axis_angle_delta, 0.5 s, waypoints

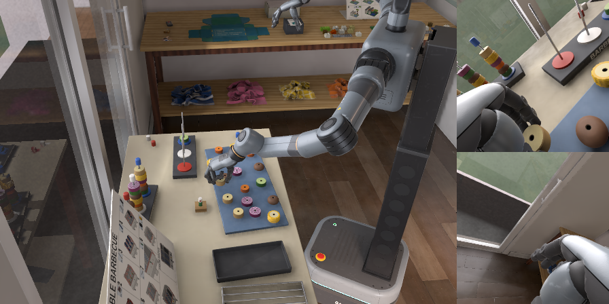R 542 -270 393, 0 0 -100, 100 0 0, 96, tips 17 -13 122, 29 106 123, 6 107 125, -18 107 121. L 493 462 65, 1 0 -100, -91 -42 -1, 31, tips 17 -23 124, 26 -70 125, 6 -71 124, -13 -40 60. Base. Camera -119 1554 1121, 37 -71 -60, -89 -46 -1

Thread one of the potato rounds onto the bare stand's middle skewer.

right position: 0.0 -0.1 0.0
left position: 8.0 -4.1 6.9; rotation: -0.92 -0.36 0.15 0.9; gripper: 1.7; thumb: 0.1 -1.0 -0.2; index: 0.0 0.5 -0.1; middle: 0.0 0.4 -0.1; ring: 0.0 -0.1 -0.3
base: 0.0 0.0 0.0
